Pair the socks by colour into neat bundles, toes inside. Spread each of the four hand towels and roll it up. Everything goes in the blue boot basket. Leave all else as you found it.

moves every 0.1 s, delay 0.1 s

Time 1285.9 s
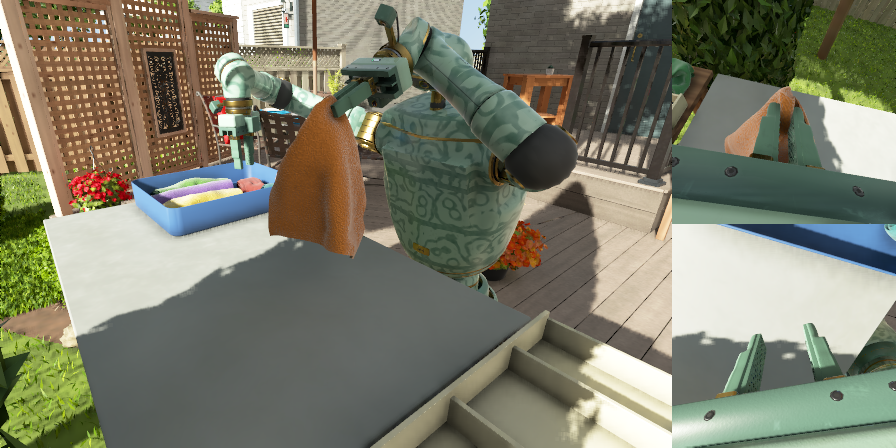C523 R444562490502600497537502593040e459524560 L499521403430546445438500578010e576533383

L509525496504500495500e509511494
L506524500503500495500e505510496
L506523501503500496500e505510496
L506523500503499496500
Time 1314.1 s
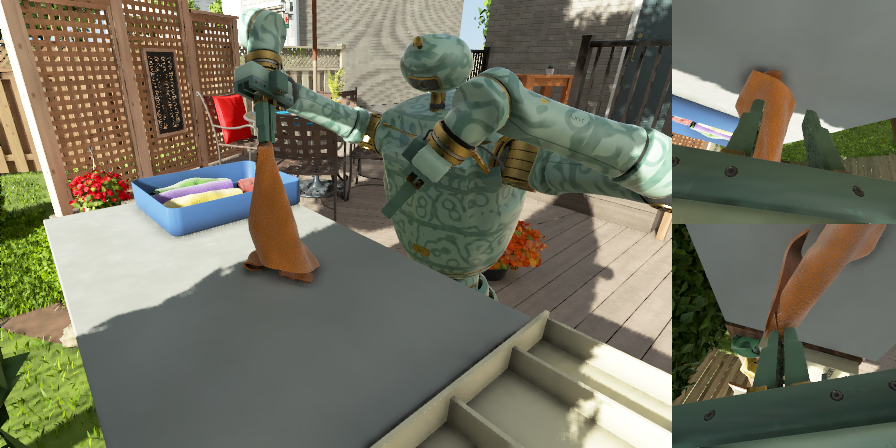C523 R471531429505586449556540573004e466517521 L523556402448579533449502414040e620538377

R507461510495503501500 L498486504506511509500
R507461510496503501500 L498486504506511509500
R507461510496504501500 L498485504506512509500
R507462509496504501500 L498486504506512509500
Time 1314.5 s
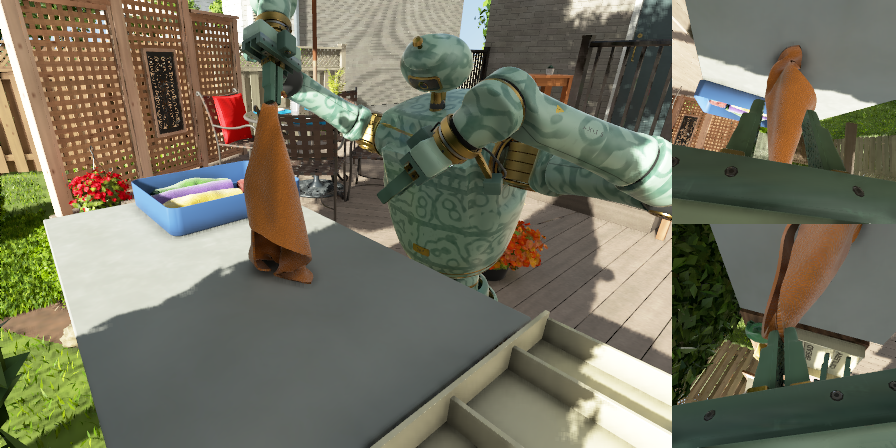C523 R474514433502582443559545567004e470508524 L521550403445568549435501424040e620540376

R506466508496503501500 L496489506506510508500
R506471507497502501500 L493492508507509506500
R505474506497502500500 L492494509506509505500e481516496
R504474506497503500500 L492494509506509505500e473528495
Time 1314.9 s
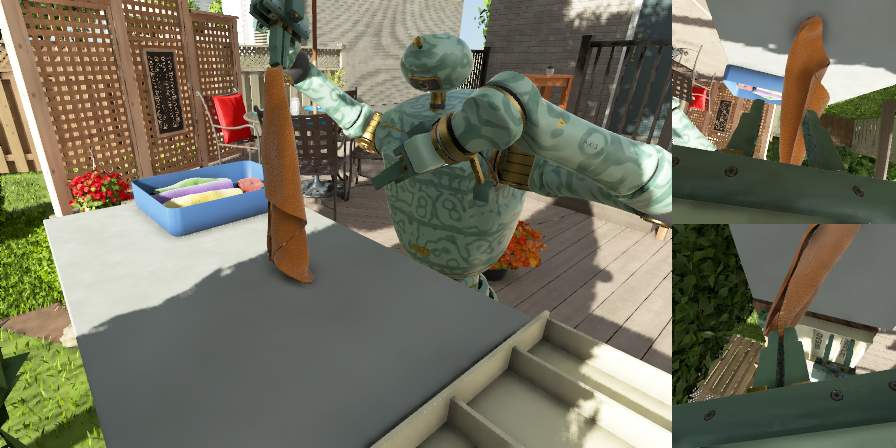C523 R477500436498580439561549562004e475502525 L519546406447556563423501436040e615544375

R505474506497503501500 L492495508506509504500e471533497
R506474506497502501500 L492494508506509505500e468533500
R505473506497502501500 L492493509506509505500e465533503
R504476506498502500500 L493494508506508504500e465532506
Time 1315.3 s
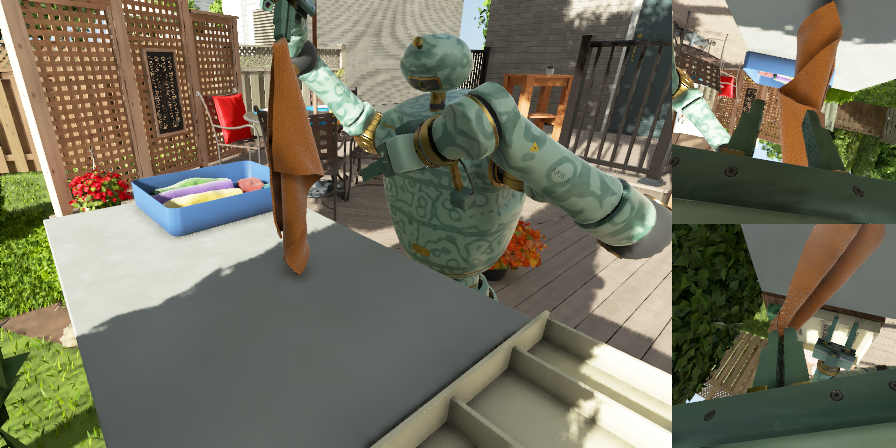C523 R479488439495577436563552558004e480496526 L516543409453546575415500447040e601559375

R503486503499502500500 L495497504504505503500e478520505
R502495501 Le493506502
hold
hold
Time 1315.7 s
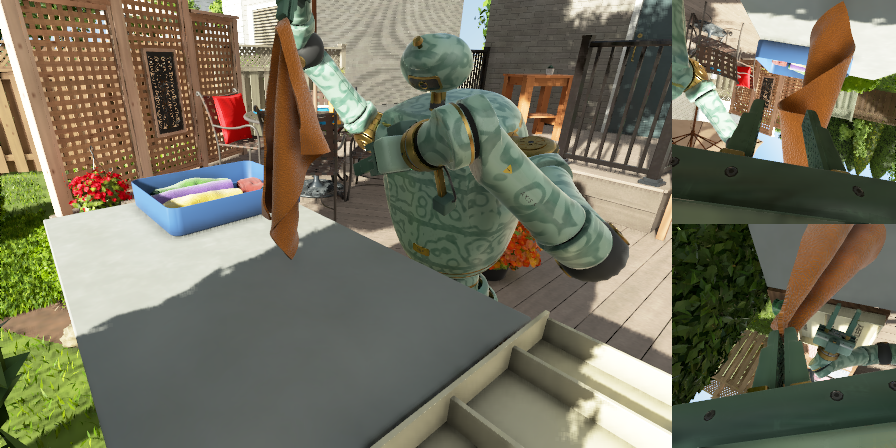C523 R480483440494576435564553556004e483494525 L514542411456540580412500452040e595564376

hold
R500499501
hold
hold
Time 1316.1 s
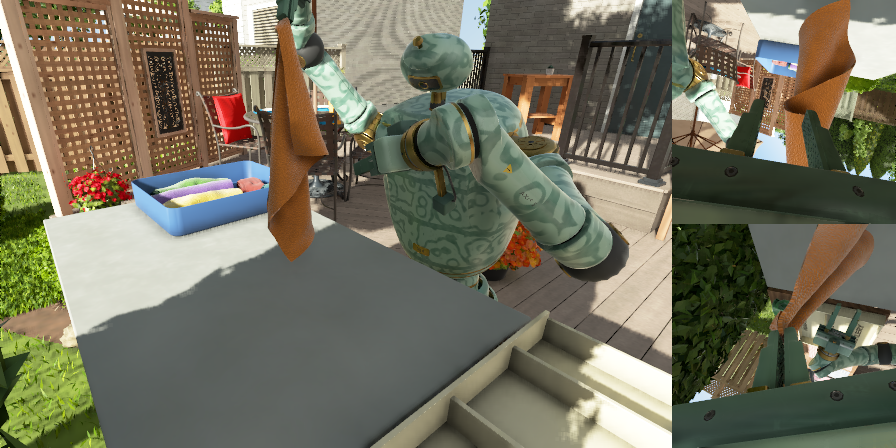C523 R480483440494576435564552556004e483494525 L514542411456540580412500452040e595564376

hold
hold
hold
hold
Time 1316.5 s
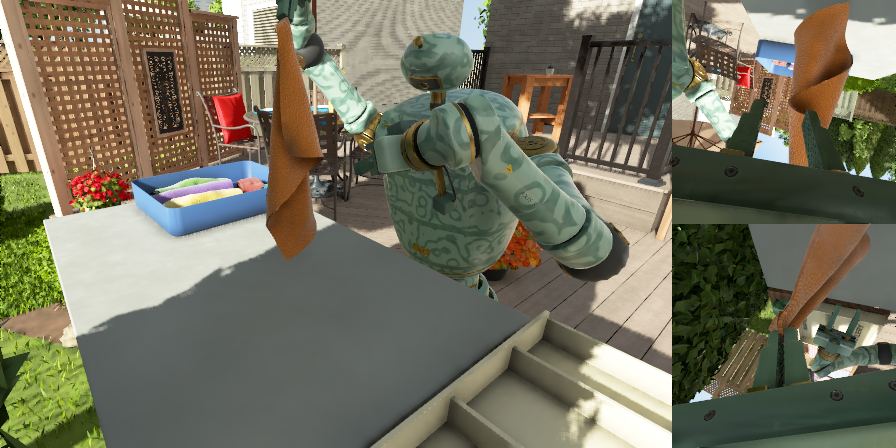C523 R480483440494576435564552556004e483494525 L514542411456540580412500452040e595564376

hold
hold
hold
hold
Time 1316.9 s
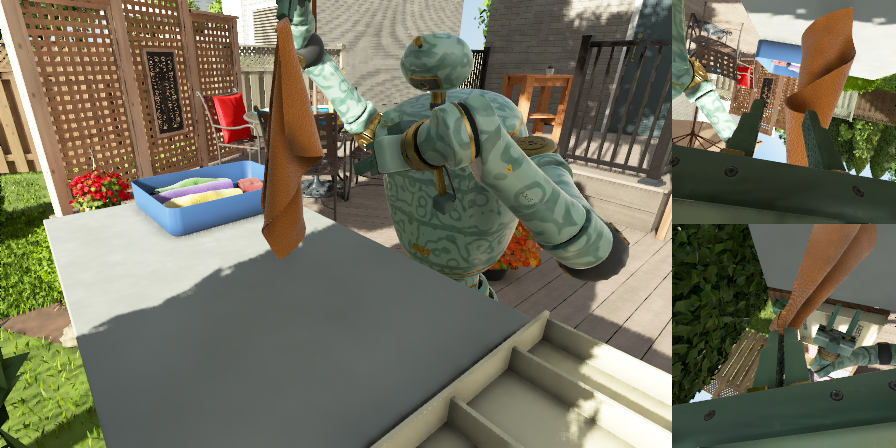C523 R480483440494576435564552556004e483494525 L514542411456540580412500452040e595564376

hold
hold
hold
hold
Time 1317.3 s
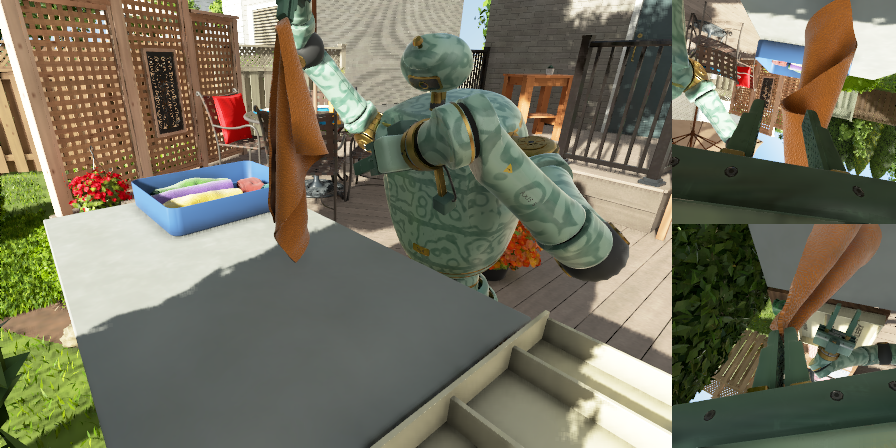C523 R480483440494576435564552556004e483494525 L514542411456540580412500452040e595564376

hold
hold
hold
hold
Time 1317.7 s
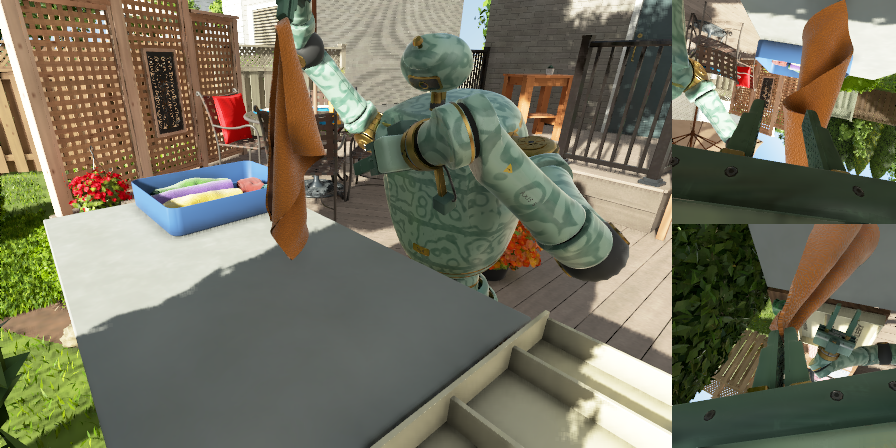C523 R480483440494576435564552556004e483494525 L514542411456540580412500452040e595564376

hold
hold
R501499501499500500500
hold
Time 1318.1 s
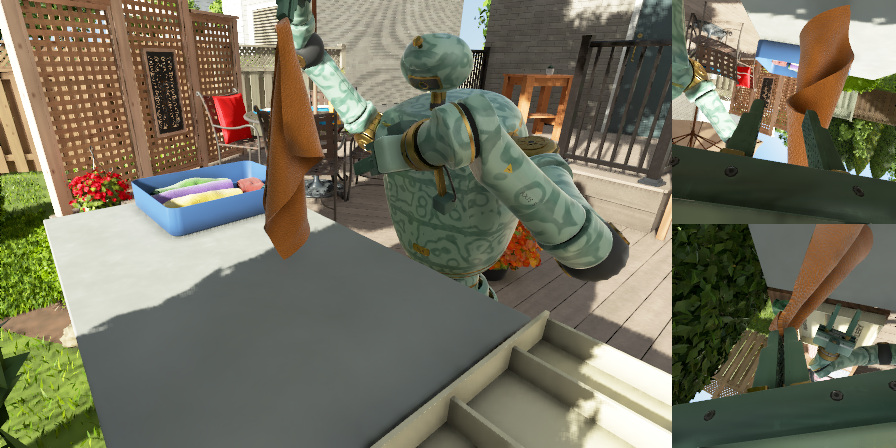C523 R480483440494576435564553556004e482494526 L514542411456540580412500452040e595564376

hold
R500499500
hold
hold
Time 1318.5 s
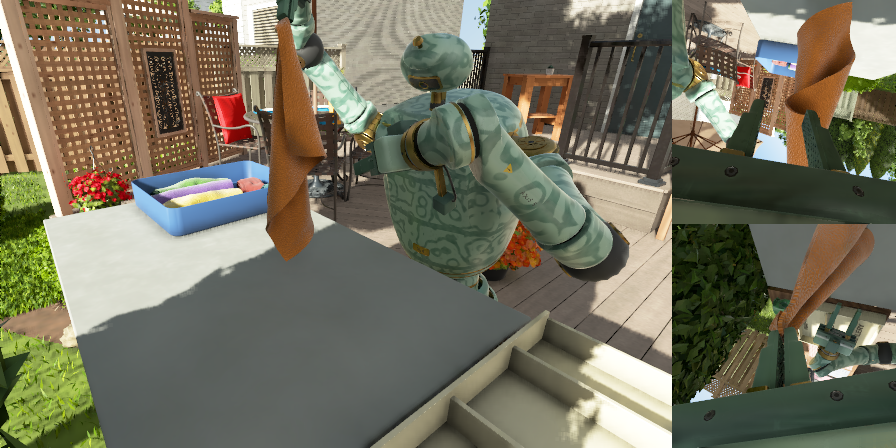C523 R480483440494576435564553556004e482494526 L514542411456540580412500452040e595564376

hold
hold
hold
hold
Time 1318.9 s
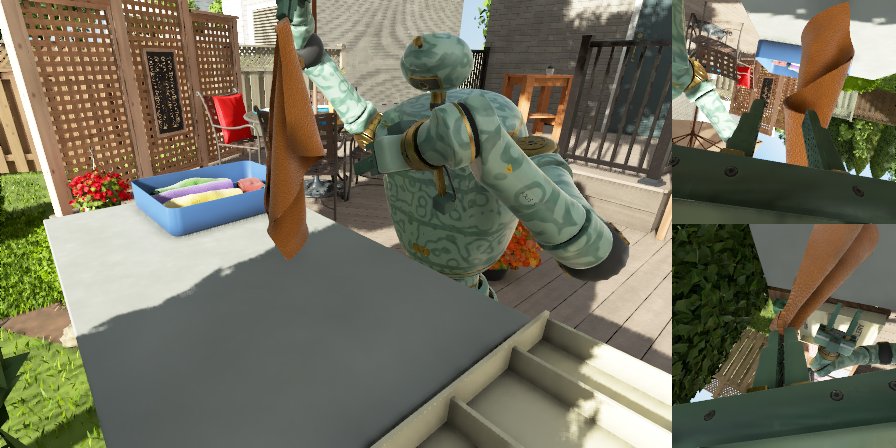C523 R480483440494576435564553556004e482494526 L514542411456540580412500452040e595564376

hold
hold
hold
hold
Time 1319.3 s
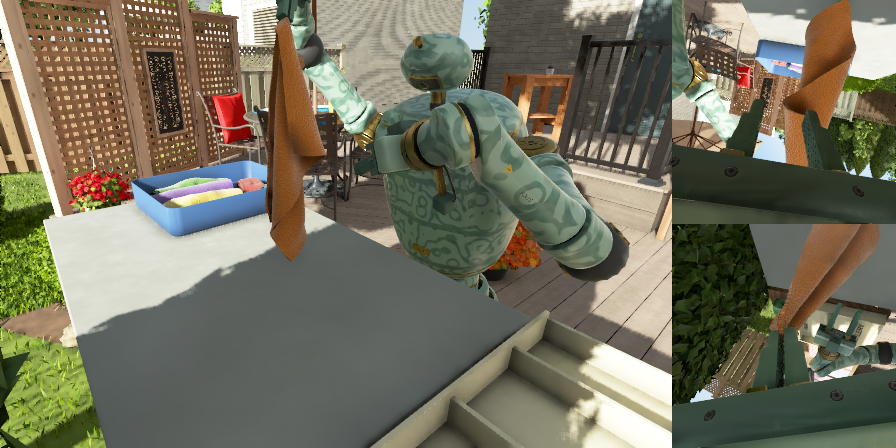C523 R480483440494576435564553556004e482494526 L514542411456540580412500452040e595564376

R501499501501495505500 L499500503
R501499501503491510500 L498501504
R501498500503489512500 L498502504
R501498500503489512500 L498502504
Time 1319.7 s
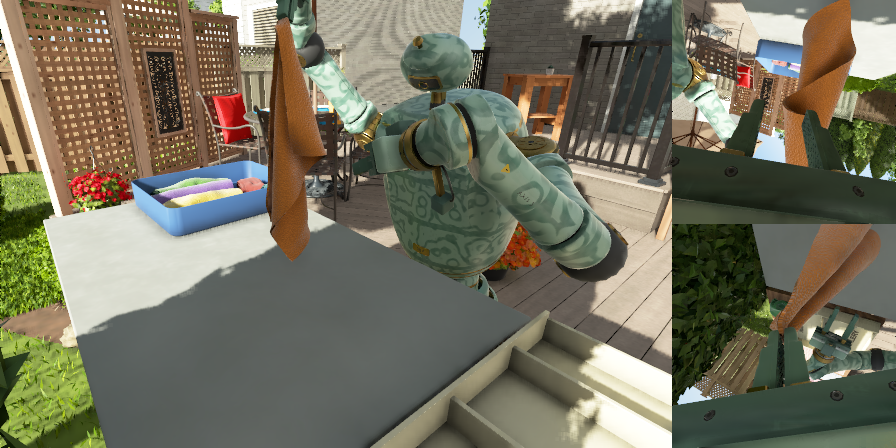C523 R480483440493577437553557563004e484493525 L513543412456540580412500452040e595564376

R501498501503489512500 L498502505
R501498501503489512500 L497502505
R501499500503489512500 L497502504
R501499500503489512500 L498502504
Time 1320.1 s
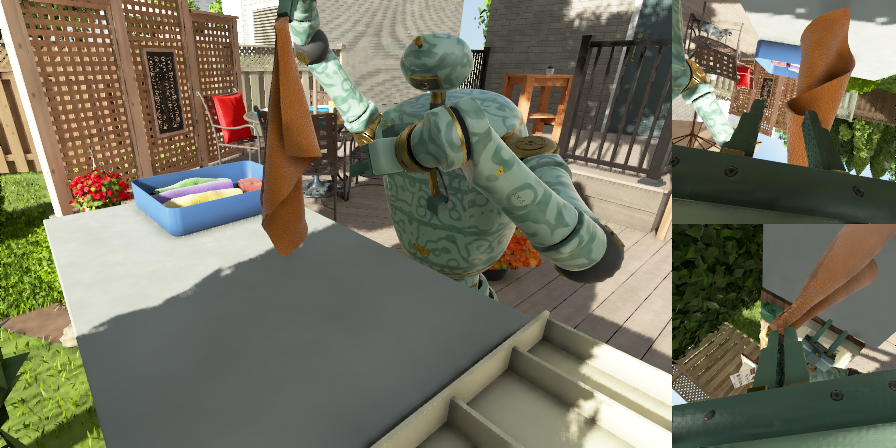C523 R480483440489578439531561573004e486491524 L512544413456540580412500452040e594565377

R501498500503489512500 L498502504
R501498501503489511500 L498501504499500500497
R501499501504489511500 L497501504
R501499500505488511500 L496502505
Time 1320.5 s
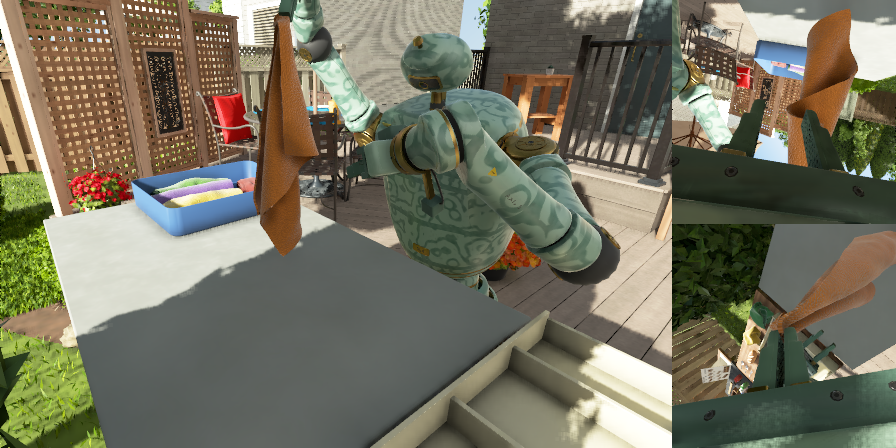C523 R480483440486579440507561579004e488490523 L511545415456541580412500452037e593566377

R501499500505487511500 L497502505
R502499501505488511500 L497501504
R501499501505488512500 L497501505500501500500
R501499500505487512500 L497502505
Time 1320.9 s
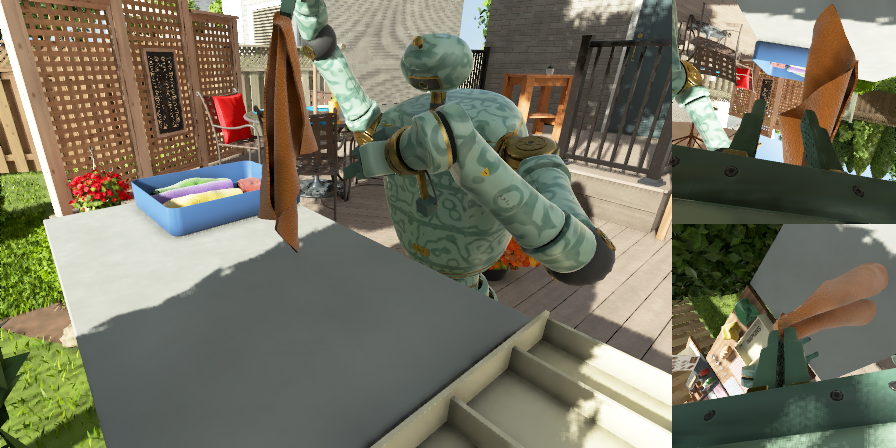C523 R480483439483581444482553583004e492489522 L509546417457541580412500452037e591567378

R501499500505487511500 L497502504
R501499501505487511500 L497501504
R501499501505487511500 L496501505
R502499500505488511500 L496502505500501500500
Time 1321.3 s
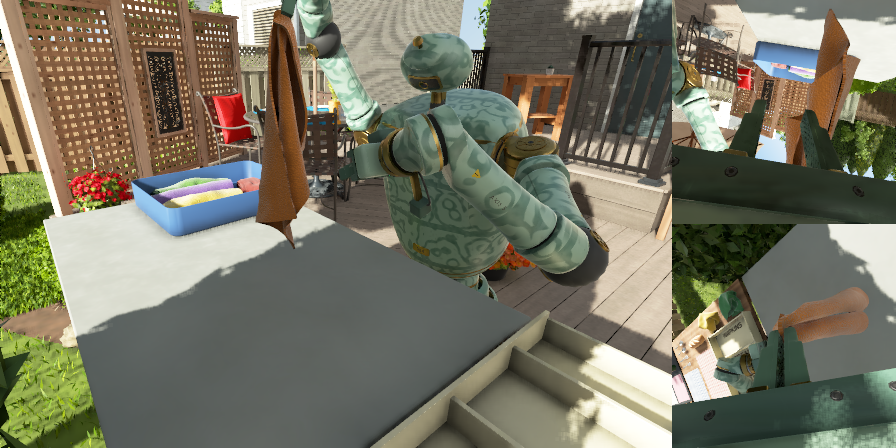C523 R480483439480582446457542580004e494488521 L507547419457541580412500453037e589567378

R501499500505489509500 L497502504
R501499501505489508500 L498501504
R501499501504489508500 L498501504
R501499501504490508500 L497501504
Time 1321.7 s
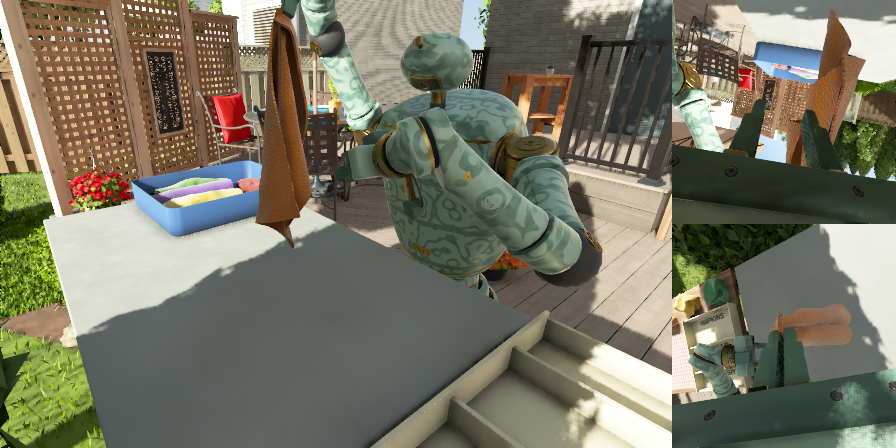C523 R480483439478583449438528573004e496487519 L506548420458541581411500454037e588568379

R501499501504490507500 L497501504
R501499501505489507500 L497501504500501500497
R501500501505489507500 L497501504
R501500500504490507500 L498501504
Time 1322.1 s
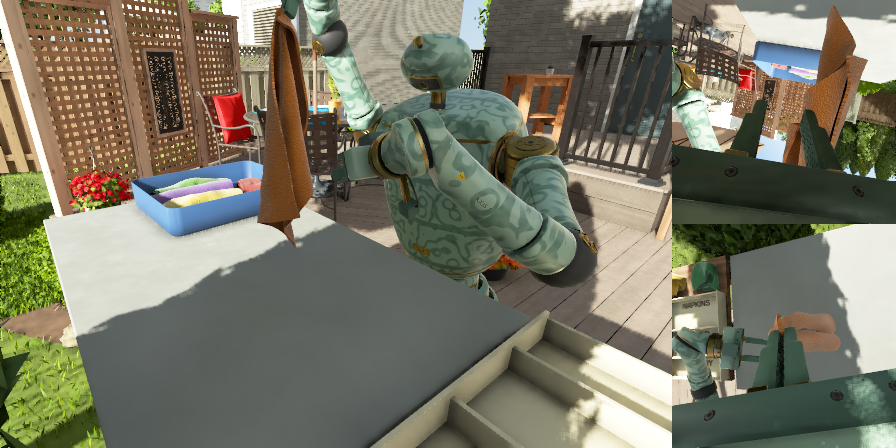C523 R480482439476584451425516564004e498486518 L504549422459541581411500455034e586568379

R501499500504490508500 L498502504
R501499501505490508500 L497502504
R501499501505490507500 L497501504
R501499501504490507500 L497501504500501500500
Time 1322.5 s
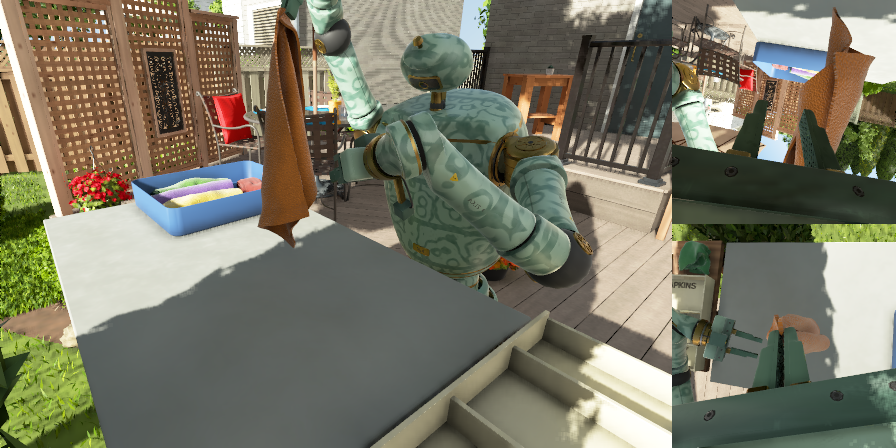C523 R481483439474585453415503552004e500486517 L503550423459541581411500455034e585569380

hold
R501499501500498501500
hold
hold
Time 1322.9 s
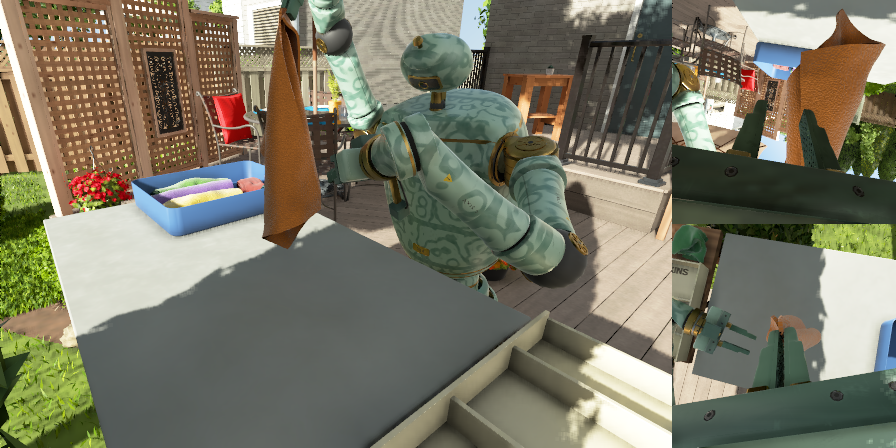C523 R481483439474585454411497546004e500486517 L502550424460541582410500456034e584569380

R500499500
hold
hold
hold
